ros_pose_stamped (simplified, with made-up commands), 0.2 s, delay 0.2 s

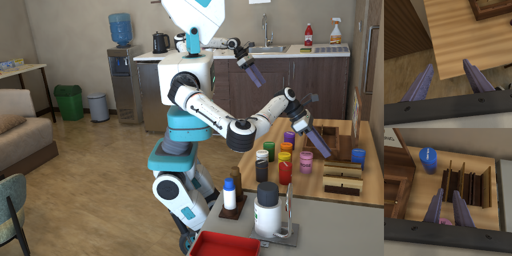R 570 -240 891, 58 -15 -80, -26 -97 0, 23. L 371 395 1010, 54 -20 -82, -34 -94 0, 70. Base. Camera 262 -1449 1459, -14 93 -35, 99 12 -8
right_pose: {position: {x: 0.5702, y: -0.2396, z: 0.8905}, orientation: {x: 0.941, y: -0.123, z: 0.314, w: 0.039}}
right_gripper: {position: 0.0232}
left_pose: {position: {x: 0.3714, y: 0.3951, z: 1.0100}, orientation: {x: 0.939, y: -0.165, z: 0.297, w: 0.053}}
left_gripper: {position: 0.0698}
base: {forward: 0.0000, left: 0.0000, turn_left: 0.000}

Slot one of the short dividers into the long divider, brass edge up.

right_pose: {position: {x: 0.5908, y: -0.2440, z: 0.8613}, orientation: {x: 0.941, y: -0.123, z: 0.314, w: 0.039}}
left_pose: {position: {x: 0.3713, y: 0.3951, z: 1.0100}, orientation: {x: 0.939, y: -0.165, z: 0.297, w: 0.053}}
